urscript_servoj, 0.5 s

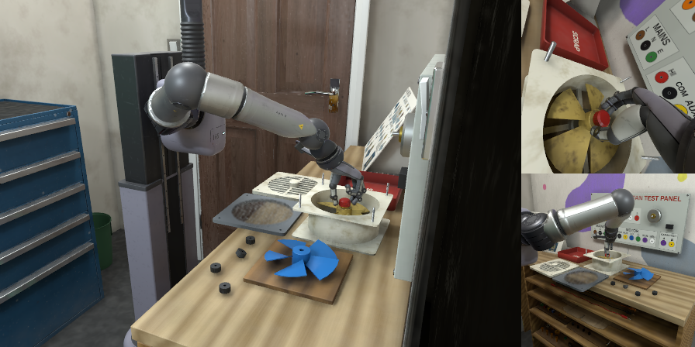R joints 123 45 45 105 -80 -29 12, 530 -96 77, 0 -1 -100, 76 65 0, 33, tips 13 17 104, 20 62 105, 5 62 105, -9 33 55. Torso joints 697. Base. Camera 717 -1015 463, -39 86 -33, 91 41 0
servoj([2.1408, 0.7879, 0.7835, 1.8294, -1.3997, -0.5119, 0.2103])
rq_move(151)
set_thumb([0.013, 0.017, 0.104])
set_index([0.020, 0.062, 0.105])
set_middle([0.005, 0.062, 0.105])
set_ring([-0.009, 0.033, 0.055])
set_torso([0.697])
set_base([0.000, 0.000, 0.0000])

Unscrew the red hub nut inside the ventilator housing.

servoj([2.2358, 0.5446, 0.7110, 1.9423, -1.9344, -0.8999, 1.6855])
rq_move(152)
set_thumb([0.013, 0.016, 0.104])
set_middle([0.005, 0.061, 0.105])
set_base([0.000, 0.000, -0.0001])
